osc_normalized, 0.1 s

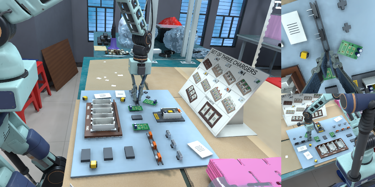R 522 192 45, 0 0 -100, 100 -4 0, 8. Base. Camera 290 -722 489, 24 88 -41, 97 -23 8

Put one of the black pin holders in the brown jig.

[-0.046, -0.029, 0.076, 0.000, 0.000, 0.000, 0.92, 0.000, 0.000, 0.000]
